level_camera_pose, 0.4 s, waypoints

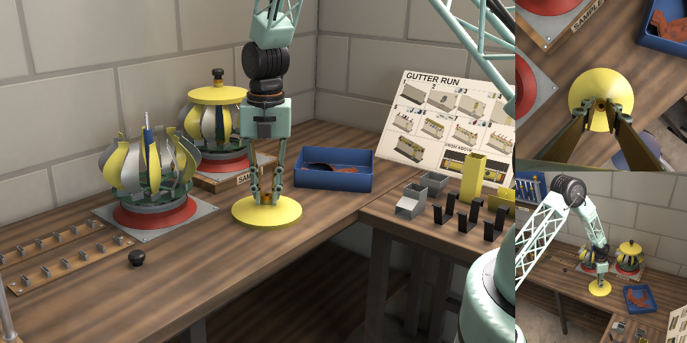R 17 536 1147, 0 100 0, 100 0 -8, 26. Base. Camera 1371, 0 38 92, 100 1 0
R504634537500600500600500492026 B500500500

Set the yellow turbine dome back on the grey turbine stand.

R495597538500600500600500492015
